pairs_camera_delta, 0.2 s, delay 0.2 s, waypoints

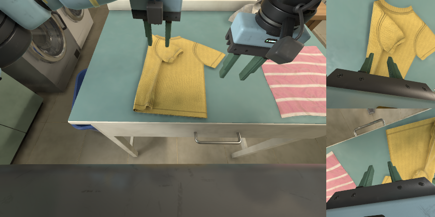R 173 -87 324, -6 43 90, -99 -12 -1, 40. L -13 -197 385, 1 41 91, 99 10 -5, 39. Base. Head 0 62. Camera 1135, 0 -47 -88

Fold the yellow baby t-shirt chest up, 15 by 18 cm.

R: position x=+39 y=-69 z=+34 rotation rx=-1.6 ry=+2.3 rz=-1.1 | L: position x=+6 y=+65 z=-37 rotation rx=+1.2 ry=-0.1 rz=-0.1 | base forward=+0 left=+0 turn_left=+0.0
